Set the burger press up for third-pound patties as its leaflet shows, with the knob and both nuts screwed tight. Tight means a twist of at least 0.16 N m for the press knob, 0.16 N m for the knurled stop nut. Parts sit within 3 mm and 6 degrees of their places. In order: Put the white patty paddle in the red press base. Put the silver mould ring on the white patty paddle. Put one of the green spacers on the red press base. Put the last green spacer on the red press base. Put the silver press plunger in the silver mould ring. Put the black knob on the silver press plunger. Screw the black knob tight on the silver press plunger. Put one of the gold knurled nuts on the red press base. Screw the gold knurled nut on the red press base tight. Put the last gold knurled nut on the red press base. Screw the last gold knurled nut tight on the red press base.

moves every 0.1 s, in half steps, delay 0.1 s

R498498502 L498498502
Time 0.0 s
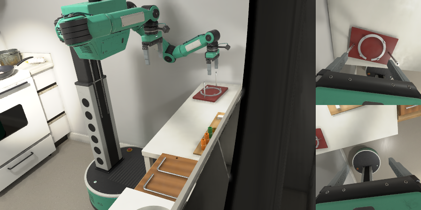C525 R488591565501600500449500414110e421536499 L573642650500600499449499414110e509624709

B503497495
B512491482
B524482465
B533474450
B538469441
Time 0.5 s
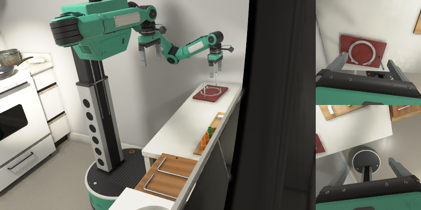C525 R484590552501600499443500418110e415536492 L575642630500600499442499418110e515624697

B541467436
B539469440
B534473447
B526479459
B515488476
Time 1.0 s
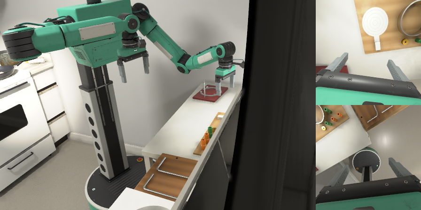C525 R467591509501600500426501432110e387536467 L573642566500600500426500433110e529624646

hold
hold
hold
hold
hold
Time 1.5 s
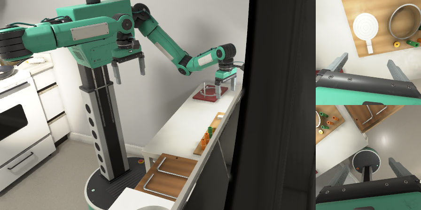C525 R465590506501600499425500434110e381536464 L572642560500600499424499435110e530624636

hold
hold
hold
hold
hold
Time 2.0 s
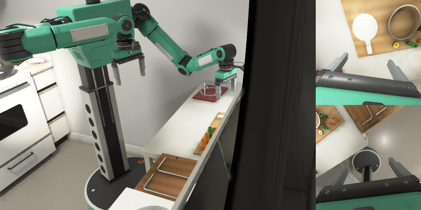C525 R465591505501600500425500434110e381536464 L572642559500600499424499435110e530624635

L499498504
L500498510 B502499498
L502498521500498500500e504498517 B503497495
L502498529500496500500e507496526 B505496492
L504498540500496500500e505498534 B506495490
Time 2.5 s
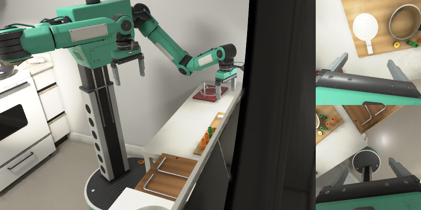C525 R464591503500600500424500435110e380536463 L572643560500600499424499435110e531624636

L504498546500496500500e504500540 B508494488
L507498555500494500500e502498546 B509493486
L507496563500494500500e501498551 B510493484
L508498567500492500500 B511492483
L509498573500492500500 B512491481
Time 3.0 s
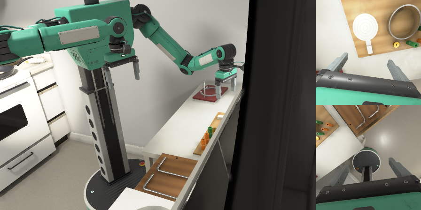C525 R458591494501600500421500439110e373536459 L572643560500600499424499435110e533624637

L509498573500492500500 B513490480
L508498575502494500500 B513490480
L508498575502494500500 B512491481
L508496575500492500500 B512491481
L509496573500492500500 B512491481
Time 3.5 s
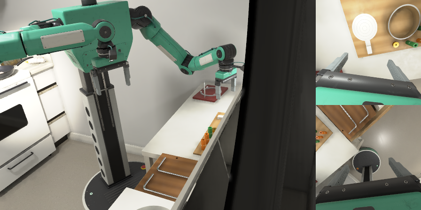C525 R449591482501600500416500445110e362536454 L572643559500600499424499435110e533624637

L508498567500494500500 B511491482
L507498561502494500500 B510492484
L507498555502494500500 B509493486
L506498546500494500500 B508494488
L506498540 B507496490
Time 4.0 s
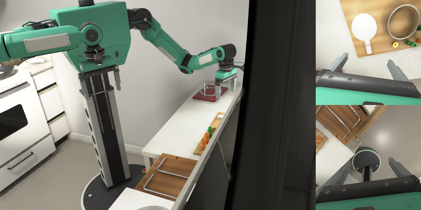C525 R441591473501600500413500451110e351536450 L572642558499600499424499435110e532622636

L504498529500498498500 B505497493
L502498519 B503498495
L498498510
L497498503
hold
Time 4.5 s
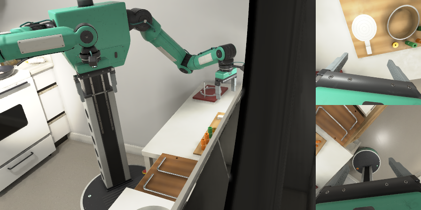C525 R439591470501600500412500452110e348536448 L572642558500600499424500435110e531621636

hold
hold
hold
hold
L497516503500496500500e504492511
L495536505500490500460e507484526
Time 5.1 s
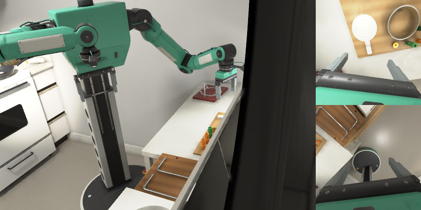C525 R439591470500600500412500452110e348536448 L572643558500600499424500435110e531621636

L491558514500474500460e504480538
L488570520500460500460e497482542
L487566522500458500465e484500527
L488552518500462500500e473516511
L489534512500472498500
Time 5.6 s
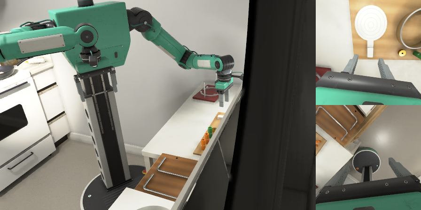C525 R439591471500600500412500452110e348536448 L570658562500600500443500418050e530618645

L492520507500484498500
L497508505500492500500
hold
hold
hold
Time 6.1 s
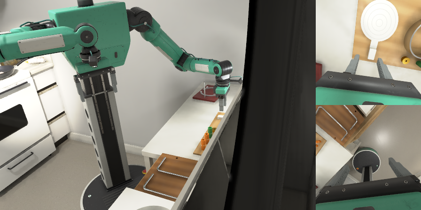C525 R439591470500600500412500452110e348536448 L569664564500600500456500410050e526621646

hold
hold
L496494501
hold
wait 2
L496500491500502500500
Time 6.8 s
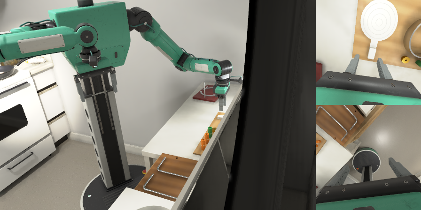C525 R439591470500600500412500452110e348536448 L569663564500600500456500410050e526621646

L496504483
L496504483
L497504487
L497502495500502498500
hold
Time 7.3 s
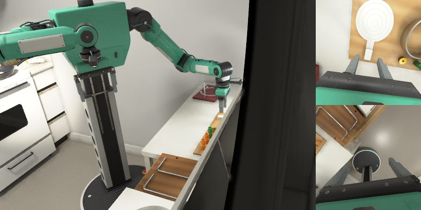C525 R439591470500600500412500452110e348536448 L568665560500600500455500411050e527622643

L500496502500500500500
hold
L498502500
L498516502
L500532502
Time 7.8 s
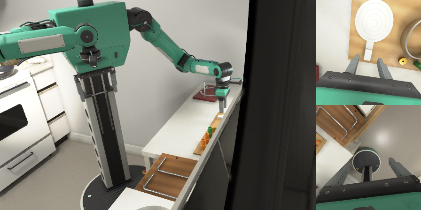C525 R439591470500600500412500452110e348536448 L568665560500600500455500411050e527622643

L500544502
L498546502
L498536502498500500500
L498522502
L498510502
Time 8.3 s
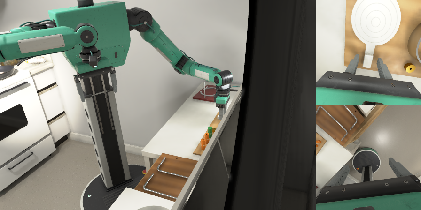C525 R439591470500600500412500452110e348536448 L569676560500600500455500411050e524624643

hold
hold
L498498502500500500460
L498498502500500500460
L498498502500500500460
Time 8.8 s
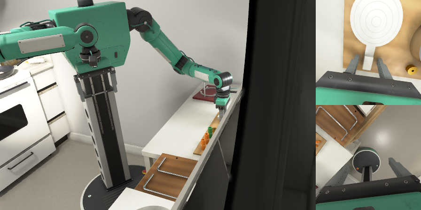C525 R439591470500600500412500452110e348536448 L568678560500600500455500411046e524624643

L498498502500500500476
L498494500
L500482500
L500466500
L498456502
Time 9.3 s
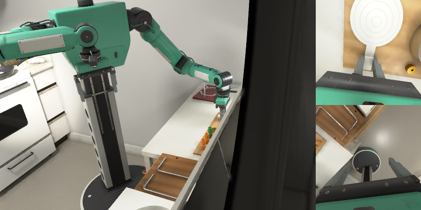C525 R439591470500600500412500452110e348536448 L569676560500600500455500411023e524624643

L498454502
L498464502
L498474500
L498486500
hold
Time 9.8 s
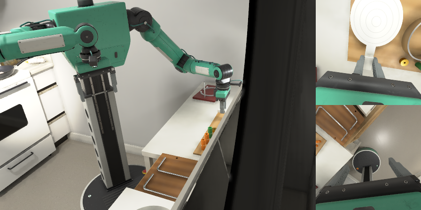C525 R439591471500600500412500452110e348536448 L568667560500600500455500411023e526622643

hold
L498474508
L498448520
L495434554e517456555
L492432586e523420595
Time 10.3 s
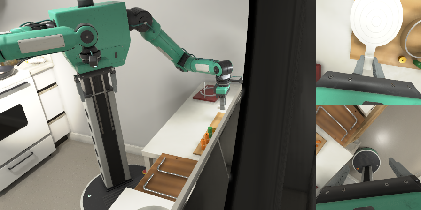C525 R439591470500600500412500452110e348536448 L569661562500600500455500411023e527620645

L491436607500502500500e504414607
L490446614500504500500
L488454620
L488460624502502500500
L485468628
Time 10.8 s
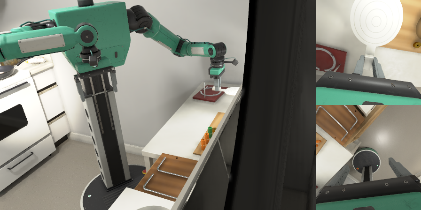C525 R439591471500600500412500452110e348536448 L567646590500600499453499412023e522604671

L482478631502502500500
L478492632502504500500
L474506631502504500500e392494544
L468524628502504500500e389498533
L462540621502504500500e390492527
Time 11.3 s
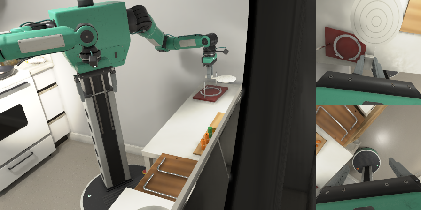C525 R439591471500600500412500452110e348536448 L563641621500600499451499413023e495600688

L458554612502506498500e386512506
L454562601500506498500e388532486
L454560582500506500500e402544471
L459554565e425534469
L472540543502504500500e454514484
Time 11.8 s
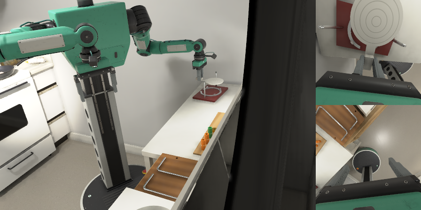C525 R439591471500600500412500452110e348537448 L552655651500600500446500416023e465605688

L482524527
L491510512
hold
hold
L500516502498502498500
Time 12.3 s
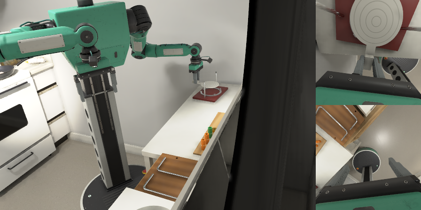C525 R439591470500600500412500452110e348536448 L547663659499600500444500417023e459606686

L501536504
L501542506
L501536504500502500500
L502528502
L500522502
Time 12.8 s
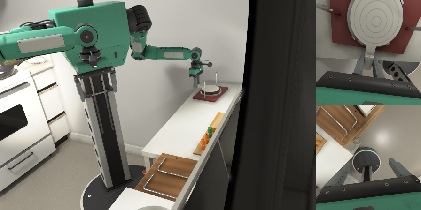C525 R439591470500600500412500452110e348536448 L548671660500600500443500418023e459608685

L498518502
L498514502
hold
hold
L498498500
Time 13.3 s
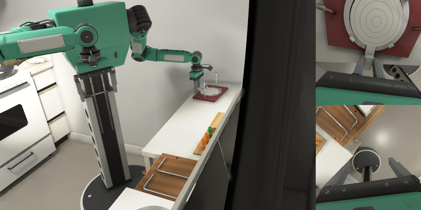C525 R439591470500600500412500452110e348536448 L548676660500600500443500418023e459610684

hold
hold
hold
L498500502500500500517
hold
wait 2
